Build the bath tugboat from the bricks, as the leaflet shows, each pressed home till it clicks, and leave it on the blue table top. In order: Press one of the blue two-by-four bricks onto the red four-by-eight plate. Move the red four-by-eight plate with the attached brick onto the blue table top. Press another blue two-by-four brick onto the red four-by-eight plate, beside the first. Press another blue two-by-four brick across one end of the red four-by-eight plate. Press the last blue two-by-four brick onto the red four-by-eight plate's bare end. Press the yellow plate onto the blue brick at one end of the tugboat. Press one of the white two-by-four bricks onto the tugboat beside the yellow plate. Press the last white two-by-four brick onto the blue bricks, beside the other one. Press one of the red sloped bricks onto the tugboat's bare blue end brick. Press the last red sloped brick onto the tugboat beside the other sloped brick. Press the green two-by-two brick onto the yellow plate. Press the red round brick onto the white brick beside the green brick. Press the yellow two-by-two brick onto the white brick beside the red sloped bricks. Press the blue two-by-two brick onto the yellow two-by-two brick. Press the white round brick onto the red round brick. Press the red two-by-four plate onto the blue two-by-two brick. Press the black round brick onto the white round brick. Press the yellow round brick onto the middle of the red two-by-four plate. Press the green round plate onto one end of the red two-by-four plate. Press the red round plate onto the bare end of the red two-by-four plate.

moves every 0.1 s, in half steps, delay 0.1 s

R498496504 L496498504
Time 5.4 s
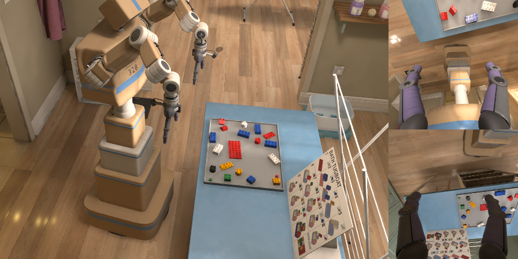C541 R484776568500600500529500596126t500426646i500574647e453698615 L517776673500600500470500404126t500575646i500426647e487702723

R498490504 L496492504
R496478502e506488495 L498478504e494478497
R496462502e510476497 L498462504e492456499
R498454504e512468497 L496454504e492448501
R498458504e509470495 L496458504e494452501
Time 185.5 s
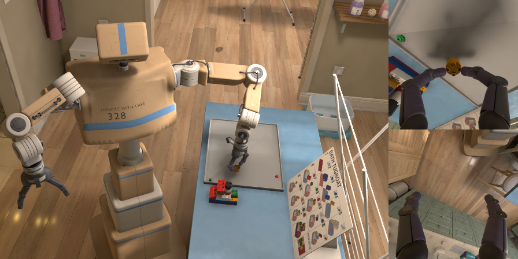C541 R380766465500600500593500537126t500426646i500574647e399690516 L560839574500600499575500567026t500522630i500480630e574740616

L432446437502506500500e496476412
L435452427i500511495
L445456422500504502500
L454462417500506502500e473468406
L464468418e465468409
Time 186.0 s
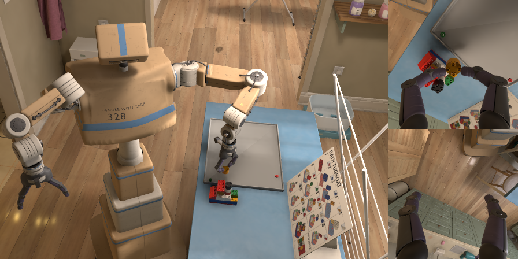C541 R380766465500600500593500537126t500426646i500574647e399690516 L544826556500600500577500563025t500522630i500480631e570733593

L478478430500504500500e470480431
L486488447e476492452
L493502471e484498470
L497510490e494506487
L500508502
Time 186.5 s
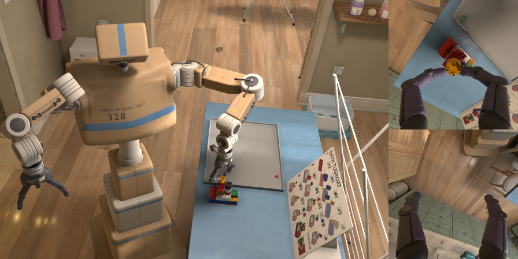C541 R380766465500600500593500537126t500426646i500574647e399690516 L539824541500600501579500561025t500522630i500480631e565731581

L500504504
hold
hold
L498502504498500498500
L500508504496500498500
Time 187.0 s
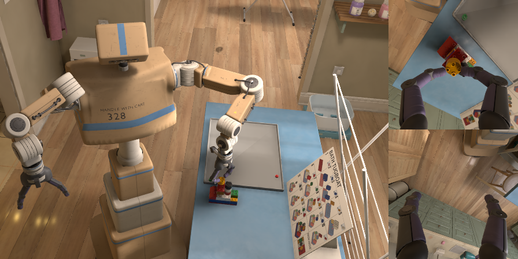C541 R380766465500600500593500537126t500426646i500574647e399690516 L540825541500600500579500561025t500522630i500480631e565732582

L500510504
L500510502498500500500
L500510502
L502508502
L500506502
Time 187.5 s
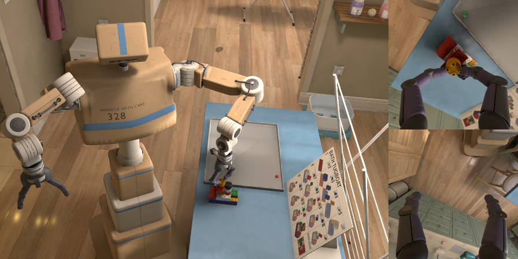C541 R380766465500600500593500537126t500426646i500574647e399690516 L541829541500600498579501561025t500522630i500480631e566734582

L498506502
L498506502
L498506502
L498510502
L498514502
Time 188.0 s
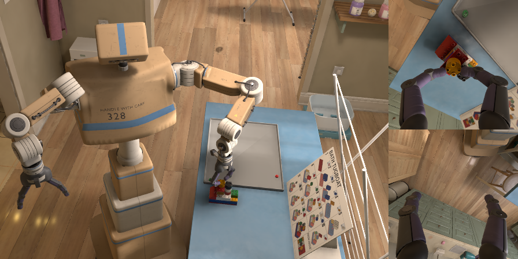C541 R380766465500600500593500537126t500426646i500574647e399690516 L541830541501600498579501562026t500522630i500480630e565735582

L498514502
L498514502
L498514502
hold
hold
hold
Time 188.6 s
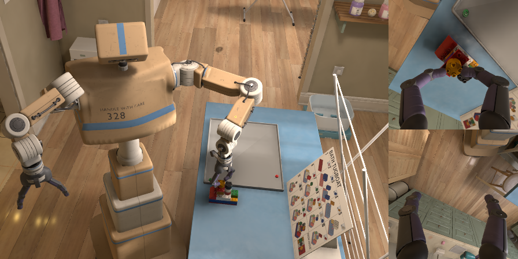C541 R380766465500600500593500537126t500426646i500574647e399690516 L541831541501600498579501561026t500523628i500480629e565736582

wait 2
L498502504t500493499i500510497
L498494504t500497500i500505499
L498492502t500501500i500500499
L498490502t500503499i500498499
L496484504
L496480504t500494501i500503502
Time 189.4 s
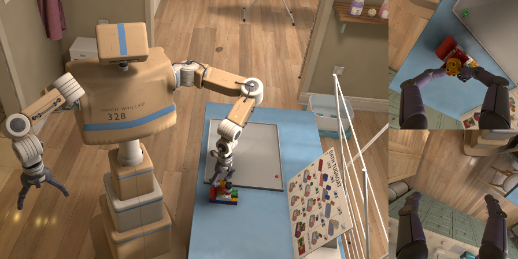C541 R380766465500600500593500537126t500426646i500574647e399690516 L541830541500600498579501562028t500524629i500479629e566735583

L495476509500502500500t500494502i500503502
L494478515500504500500
L486494534500510500500t500497500i500504500
L480514553502514500500
L474532567502520500500t500502499i500501499
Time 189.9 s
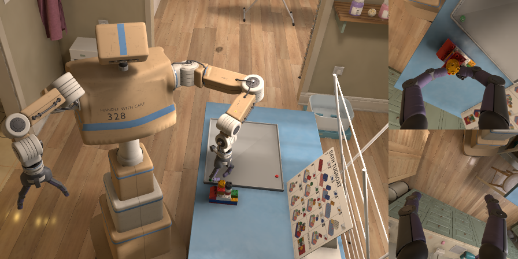C541 R380766465500600500593500537126t500426646i500574647e399690516 L539827546500600498582501557019t500518630i500483631e567734586

L470544574502522500500t500499499i500504498e508524515
L472552572502520502500t500501500i500502500
L475556565502518502500t500497499i500505498
L482554550502514500500t500500501i500499501
L487546530500508500500t500497499i500502499
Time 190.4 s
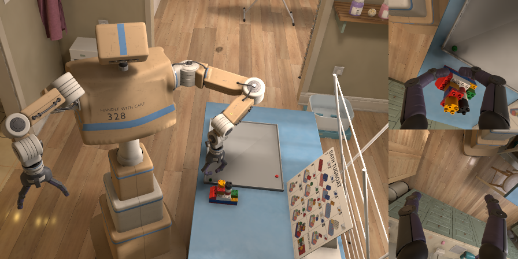C541 R380766465500600500593500537126t500426646i500574647e399690516 L532840564500600500591500542014t500517629i500487629e569743590

L492534515500504500500t500499501i500497502
L497522508500502500500i500498501
L498508504
hold
hold
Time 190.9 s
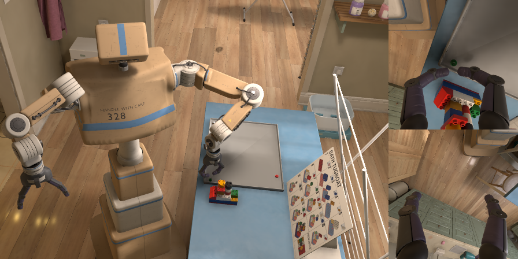C541 R380766465500600500593500537126t500426646i500574647e399690516 L531848567500600500592500539015t500516630i500485630e569747590

L498504500
L498512500
L498520500
L498526500
L498522500
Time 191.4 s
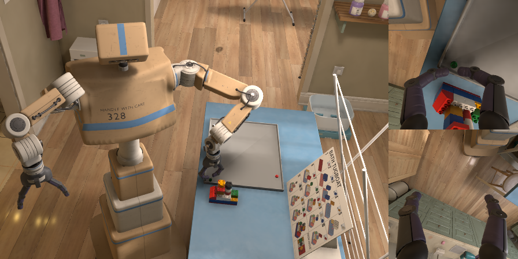C541 R380766465500600500593500537126t500426646i500574647e399690516 L531852567500600500592500539015t500516630i500485630e568750590

L498514502
L498506502
hold
hold
Lt500495500i500504501
hold
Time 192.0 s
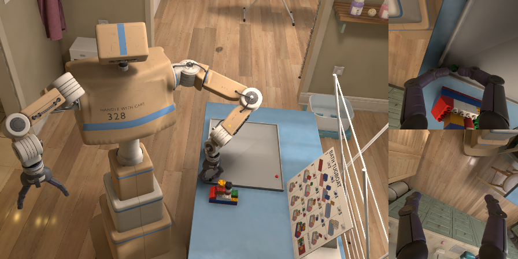C541 R380766465500600500593500537126t500426646i500574647e399690516 L531854567500600500592500539014t500516630i500485630e567751590

Li500504501
Lt500496500i500505500
Li500505500
Lt500501500i500501500
Lt500500498i500504497
Lt500498498i500505497
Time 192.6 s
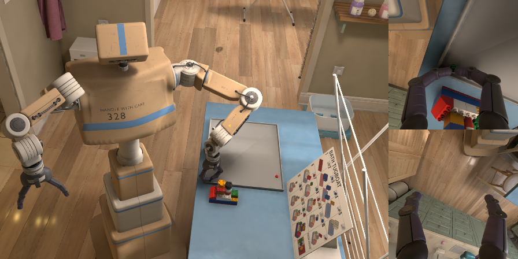C541 R380766465500600500593500537126t500426646i500574647e399690516 L531854567500600500592500539005t500511630i500490631e567751590

L500496502t500497498i500505497
L498490502
L498480500
L500464498500502500500
L503448492e504466498
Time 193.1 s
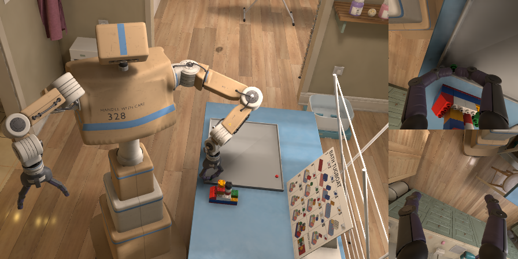C541 R380766465500600500593500537126t500426646i500574647e399690516 L531850566500600500592500539004t500511629i500491630e568749590

L509434477500506500500e503450492
L516426462500512500500
L520426449500514500500
L522432443502516500500
L520446445502516500500
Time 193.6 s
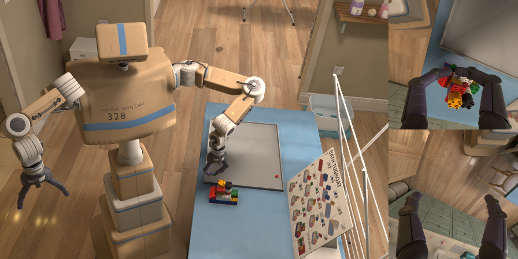C541 R380766465500600500593500537126t500426646i500574647e399690516 L536833555500600500596500529004t500511629i500491630e568736588

L517460456500512498500
L513474470500508498500
L506484483500506500500
L501490492
hold
